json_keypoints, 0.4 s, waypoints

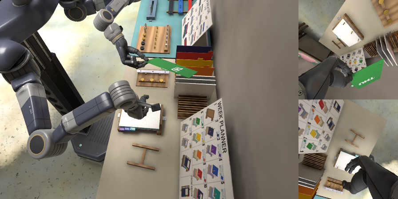R 535 -135 290, 9 84 -53, -5 -52 -85, 29, tips 15 25 124, 24 69 126, 6 69 125, -10 40 66, -21 39 60. L 488 28 360, 99 -3 -13, 13 56 82, 0, tips 16 -42 124, 23 -53 125, 9 -53 125, -10 -43 56, -22 -42 51. Base. Camera 694 -528 956, -19 52 -84, 96 28 -5
{"right": {"points": [524.1, -236.1, 353.4, 536.4, -121.8, 311.1, 533.7, -147.7, 269.1], "thumb": [15.0, 24.7, 124.1], "index": [24.0, 69.0, 125.7], "middle": [6.1, 69.3, 125.2], "ring": [-9.6, 40.3, 66.0], "little": [-21.3, 39.1, 59.5]}, "left": {"points": [368.8, 31.8, 376.4, 489.0, 33.6, 368.4, 486.4, 22.4, 352.0], "thumb": [16.4, -42.3, 123.9], "index": [23.4, -52.7, 125.3], "middle": [8.9, -53.0, 124.6], "ring": [-10.0, -42.9, 56.0], "little": [-21.7, -41.5, 51.1]}, "base": [0.0, 0.0, 0.000]}

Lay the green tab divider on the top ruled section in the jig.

{"right": {"points": [534.3, -186.6, 439.7, 560.5, -74.0, 399.0, 554.6, -99.0, 356.5], "thumb": [15.1, 24.3, 124.2], "index": [24.1, 68.9, 125.8], "middle": [6.0, 69.6, 125.2], "ring": [-9.6, 40.1, 65.7], "little": [-21.5, 39.1, 60.0]}, "left": {"points": [364.3, 21.7, 376.9, 484.5, 21.3, 370.0, 481.9, 10.7, 353.3], "thumb": [19.9, -68.3, 110.9], "index": [19.7, -37.0, 118.0], "middle": [5.3, -40.6, 117.8], "ring": [-10.3, -42.3, 56.1], "little": [-21.1, -40.7, 51.9]}, "base": [0.0, 0.1, 0.000]}
